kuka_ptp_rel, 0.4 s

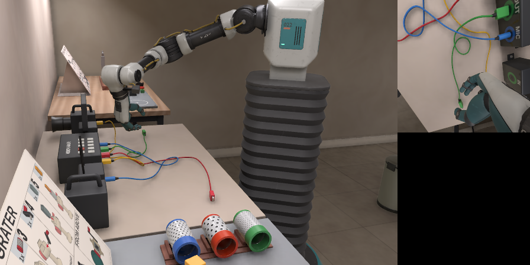R joints -8 67 84 72 -103 21, 203 -555 97, -80 34 -49, 42 -26 -87, 37, tips 15 20 124, 23 72 125, 6 73 125, -10 40 66, -21 39 60. Torso joints 417. Base. Camera 1476 -49 503, -93 -19 -32, -22 98 4

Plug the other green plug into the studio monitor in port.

PTP_REL {A1 -0.76, A2 -0.84, A3 0.37, A4 1.14, A5 -2.06, A6 -23.50}
GRIP(37.4)
